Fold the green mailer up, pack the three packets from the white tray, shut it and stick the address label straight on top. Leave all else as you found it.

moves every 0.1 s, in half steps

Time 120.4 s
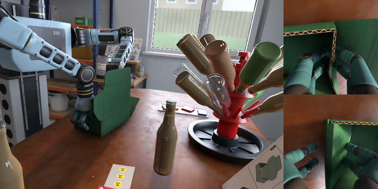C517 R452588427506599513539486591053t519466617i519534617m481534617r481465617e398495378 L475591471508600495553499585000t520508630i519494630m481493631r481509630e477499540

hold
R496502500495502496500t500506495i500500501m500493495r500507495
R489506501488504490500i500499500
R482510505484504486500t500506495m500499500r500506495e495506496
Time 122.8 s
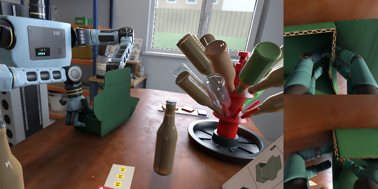C517 R446591425522597491544498590026t519496609i519537619m481534617r481494609e383531374 L475591471508600496553499585000t520508630i519494630m481493631r481509630e477500541

Rt500507493i500477492m500479492r500510490
Rt500511489i500466484m500469484r500515483
Rt500511489i500468482m500471482r500515483
Rt500509494i500481488m500480485r500512490
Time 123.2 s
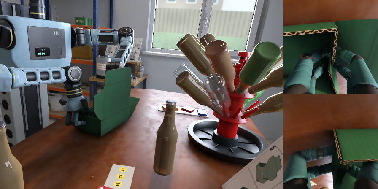C517 R446591425522597491544498590003t519501603i519519614m481520612r481501602e383531374 L475591471508600496553499585000t520508630i519494630m481493631r481509630e477500541

R500500500t500512494i500481480m500480479r500517490
hold
Ri500480480r500517489
Rt500510492m500478479
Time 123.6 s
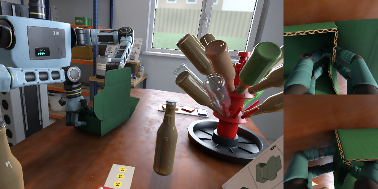C517 R445592424522597491544498590003t519503605i519522613m481522612r481503604e382531373 L475591471509600496553499585000t520508630i519494630m481493631r481509630e477500541

hold
Lt500499499i500491501m500499499r500499499
R503502505 L498514501t499517500i500486499m500488499r500511499
R503506505 L498510501t499506497i500505492m500507491r500492492
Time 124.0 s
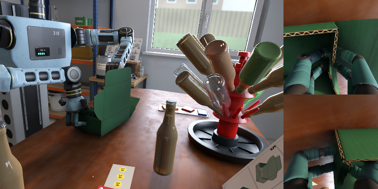C517 R446592424523597491544498590003t519503605i519522613m481522612r481504604e382531373 L475592471509600496553499585004t519512629i519491628m481488630r481512630e477500541

R501510506 L499504503t499499495i500515487m500518485r500481485
R500512504 L499500503
L498496501t500496496i500509493m500513490r500485489
Lt500498497i500502497m500510492r500488491
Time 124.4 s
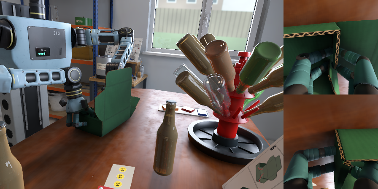C517 R446592425523597491544497590003t519504604i519522612m481522611r481504603e382532373 L475592472509600496553499585000t519513625i519498622m481493625r481508625e477500541

R500508504498500501500 Lt500504500i500494502m500502497r500496496
Lt500510502i500485505m500493501r500505500
Lt500516504i500477507m500484504r500514504
Lt500514497i500482495m500484494r500515494
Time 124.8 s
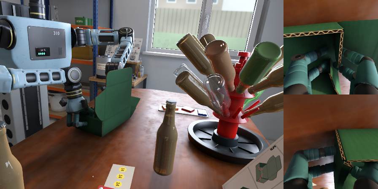C517 R446592425523597492544497590003t519504604i519522612m481522611r481504603e382532374 L475591471509599495553499585022t519521627i519483627m481485626r481515626e477500541

Lt500502487i500497485m500496486r500503486
R498508501 Lt500490483i500516477m500514478r500486478
Lt500482482i500523476m500522477r500478476
Ri500478482r500514487 Lt501491492i500512489m500512489r500488489
